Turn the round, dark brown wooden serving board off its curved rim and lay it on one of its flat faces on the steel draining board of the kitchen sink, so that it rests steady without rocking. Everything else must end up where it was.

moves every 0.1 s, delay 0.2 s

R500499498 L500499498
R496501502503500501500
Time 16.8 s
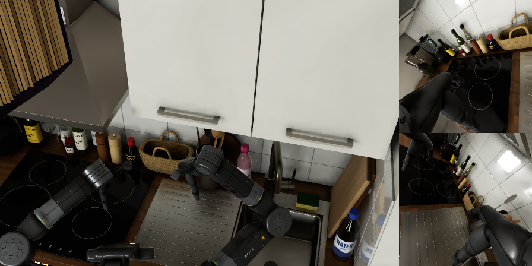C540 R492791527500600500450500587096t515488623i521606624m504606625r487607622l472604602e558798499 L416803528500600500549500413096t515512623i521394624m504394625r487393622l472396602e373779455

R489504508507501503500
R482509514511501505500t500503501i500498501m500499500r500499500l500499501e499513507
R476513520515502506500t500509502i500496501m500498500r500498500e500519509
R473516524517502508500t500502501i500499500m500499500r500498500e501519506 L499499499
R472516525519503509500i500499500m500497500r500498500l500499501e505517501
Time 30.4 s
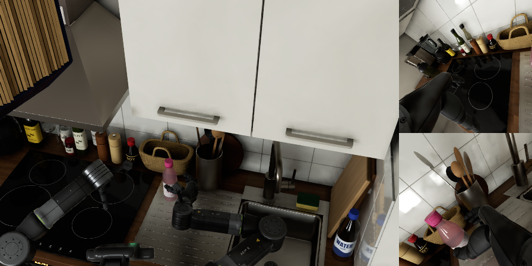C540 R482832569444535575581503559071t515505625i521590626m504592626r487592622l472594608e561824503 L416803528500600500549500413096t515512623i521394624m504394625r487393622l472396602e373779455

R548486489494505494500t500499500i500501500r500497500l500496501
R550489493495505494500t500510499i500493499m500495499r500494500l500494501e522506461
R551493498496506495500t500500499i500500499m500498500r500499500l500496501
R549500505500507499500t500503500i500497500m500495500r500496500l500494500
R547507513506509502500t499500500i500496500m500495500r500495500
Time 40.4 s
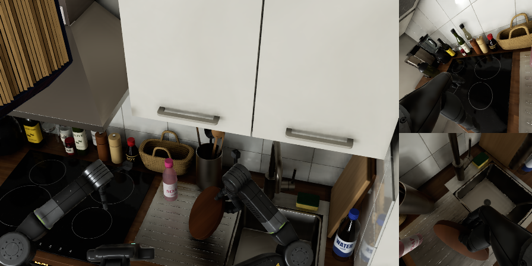C540 R519820537436572526577562517009t515533624i522558625m503556624r488556620l473554609e575817479 L416803528500600500549500413096t515512623i521394624m504394625r487393622l472396602e373779455

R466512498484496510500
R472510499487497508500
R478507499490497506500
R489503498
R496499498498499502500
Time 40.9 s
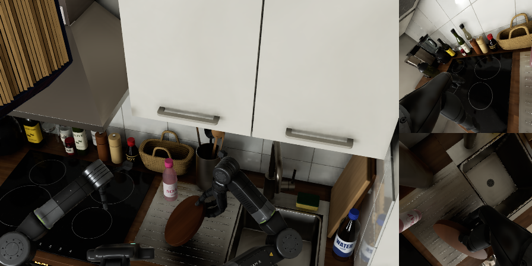C540 R502826536423564503564577504009t515533624i522558625m503556624r488556620l473554609e569821492 L416803528500600500549500413096t515512623i521394624m504394625r487393622l472396602e373779455

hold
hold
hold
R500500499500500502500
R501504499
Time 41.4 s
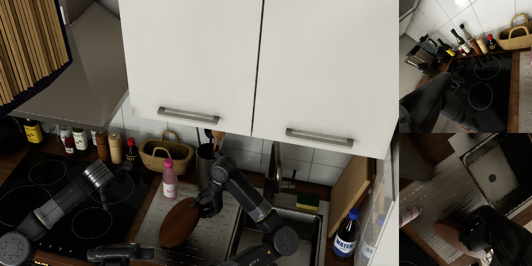C540 R499827536421562498562579501009t515532624i522558625m503556624r488556620l473554609e567823495 L416802528500600500549500413096t515512623i521394624m504394625r487393622l472396602e373779455

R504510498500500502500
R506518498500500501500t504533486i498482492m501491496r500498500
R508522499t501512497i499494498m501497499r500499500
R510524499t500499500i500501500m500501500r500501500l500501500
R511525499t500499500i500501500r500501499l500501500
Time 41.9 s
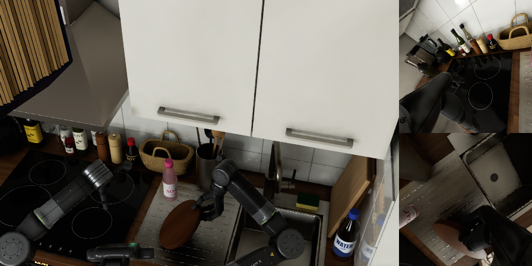C540 R500832536420560498560580501009t515532624i522558625m503556624r488556620l473554609e571818487 L416803528500600500549500413096t515512623i521394624m504394625r487393622l472396602e373779455

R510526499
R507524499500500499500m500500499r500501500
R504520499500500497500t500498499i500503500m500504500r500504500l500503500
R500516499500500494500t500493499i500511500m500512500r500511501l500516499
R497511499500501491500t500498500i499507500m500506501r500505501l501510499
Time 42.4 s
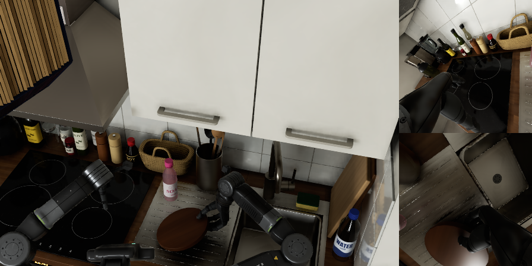C540 R505846536420560498560580501015t515529625i522560625m503558625r488558620l472557610e575810475 L416803528500600500549500413096t515512623i521394624m504394625r487393622l472396602e373779455

R496506499501501489500t500495500i499508500m500507501r500508501l502512498
R497503499501500488500t500498500r500505500l502508498
R498500499500500487500t500494500i500507500m501507500r500509500l502511498
R499499499500501488500i500504500
R500498499500501491500r500504500l501505500
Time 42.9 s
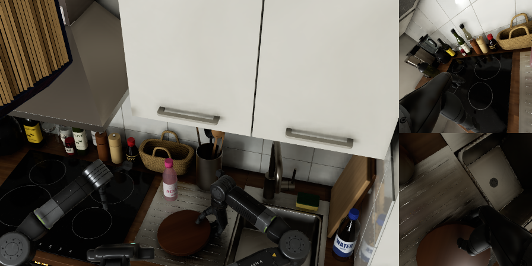C540 R505852536430571499571570501031t515523624i521571625m503569625r488569621l473576608e574812480 L416803528500600500549500413096t515512623i521394624m504394625r487393622l472396602e373779455

R502498499500500494500t500499500l499497501
R504498498500500496500m500501500l498495502
R506498498l498495501
R507498498l499497501
R508498499r500498500
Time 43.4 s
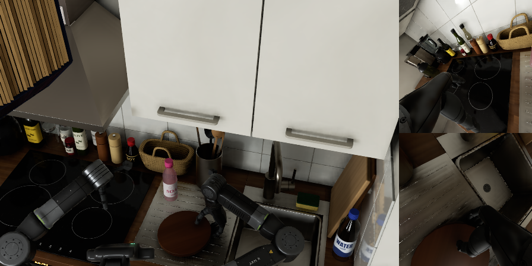C540 R506853536441581499581559501040t515519624i521575625m504574625r488577622l473580608e571817487 L416803528500600500549500413096t515512623i521394624m504394625r487393622l472396602e373779455

R508498499
R509498499
R506498499
hold
hold
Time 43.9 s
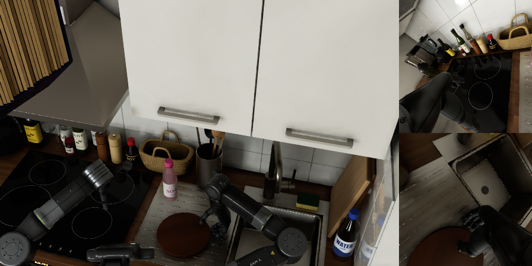C540 R510852536441581499581559501041t515519624i521575625m504575625r488575622l472577609e573814483 L416803528500600500549500413096t515512623i521394624m504394625r487393622l472396602e373779455

hold
hold
hold
R499499499
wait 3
R499488500t500497500i500503500m500503500r500503500l500504500
R499478503501499500500
R498470507503499500500t500492500i500507500m500507500r500508500l501506500
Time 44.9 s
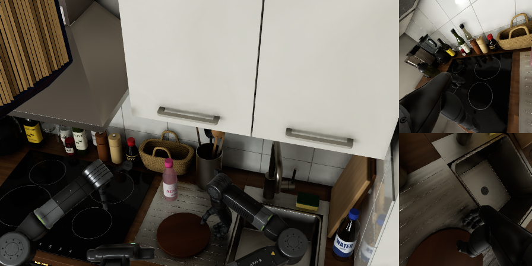C540 R511852536442581499581558501041t515519624i521575625m504575625r488575622l472577609e573813483 L416803528500600500549500413096t515512623i521394624m504394625r487393622l472396602e373779455

R496469509506499500500t500497500i500502500m500502500r500503500l500502500
R495475508512498500500t500494500i500506500m500506500r500506500l500505500
R496483506517497500500t500498500i500502500m500502500r500501500l500502500
R497486504520496501500t500495500i500505500m500505500r500505500l500504500e511483476
R497487504521496501500t500498500i500501500m500501500r500502500
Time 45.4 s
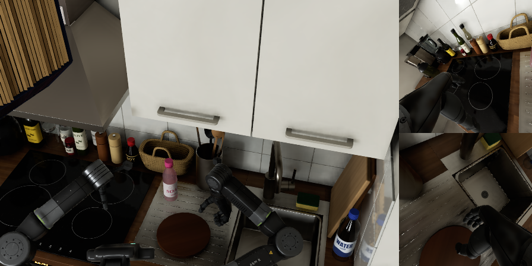C540 R510840540442581505581558507053t515513624i521581625m504581625r488582622l472583609e570819489 L416803528500600500549500413096t515512623i521394624m504394625r487393622l472396602e373779455

R497488505520496501500t500496500i500504500m500504500r500504500l500504500
R496488507520497500500t500498500i500502500m500502500r500501500l500502500
R495488507520497500500t500496500i500504500m500505500r500504500l500503499
R495490507520497500500t500498500i500502500m500502500r500502500l500501500
R494491507520497501500t500496500i500504500m500504500r500504500l500503499
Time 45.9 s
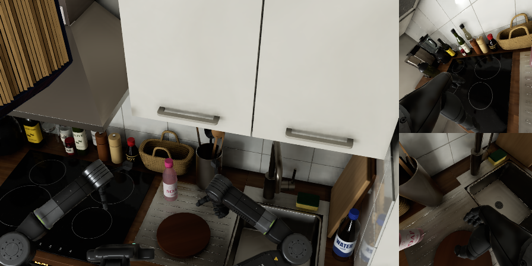C540 R509835544441576527580552530062t515508624i521586625m504585625r487586622l472589609e575812478 L416802528500600500549500413096t515512623i521394624m504394625r487393622l472396602e373779455

R493491507520496501500t500498500i500502500m500502500r500502500l500503499
R492492507520496500500t500496500i500504500m500504500r500504500l500504498
R490494508520497500500
R480495512519499498500
R470495518519501496500
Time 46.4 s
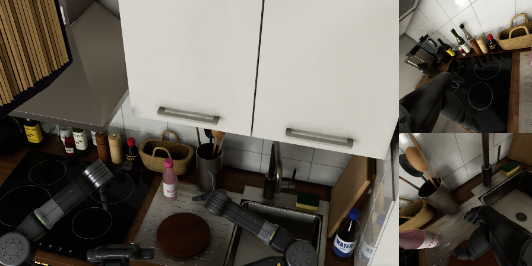C540 R505829550438561550577535553072t515504624i521590625m504591625r487591622l472592608e577809468 L416802528500600500549500413096t515512623i521394624m504394625r487393622l472396602e373779455

R460498522520502495500
R458501521519502495500
R462502517516502496500
R472501512512502497500
R484499506508501498500
